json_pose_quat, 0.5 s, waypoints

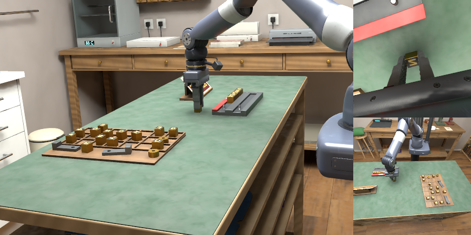R 617 -230 885, -1 0 -100, -8 100 0, 24. Base. Camera 13 1096 1243, 45 -86 -26, -89 -45 -6
{"arm": {"position": [0.617, -0.230, 0.885], "rotation": [0.003, 0.038, -0.999, -0.002], "gripper": 0.024}, "base": [0.000, 0.000, 0.000]}

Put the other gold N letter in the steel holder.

{"arm": {"position": [0.617, -0.231, 0.909], "rotation": [0.004, 0.036, -0.999, -0.003], "gripper": 0.000}}
